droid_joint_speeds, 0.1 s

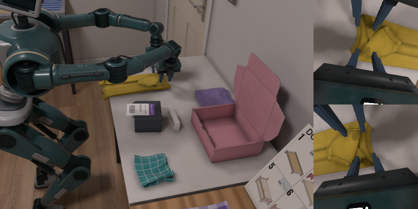R joints 90 6 -92 39 -72 81 -62, 617 -34 40, -3 31 -95, 100 5 -2, 35. L joints 89 15 -89 53 106 -78 -51, 599 48 45, -2 -35 -94, -100 -4 3, 37. Torso joints 250. Base. Camera 271 -1209 830, 20 76 -61, 97 -23 3

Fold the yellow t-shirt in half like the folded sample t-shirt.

[0.00, 0.00, 0.00, 0.01, 0.00, 0.00, 0.01, 0.68, 0.00, -0.07, 0.00, -0.11, -0.01, -0.03, -0.05, 0.67, 0.000, 0.000, 0.000, 0.00]
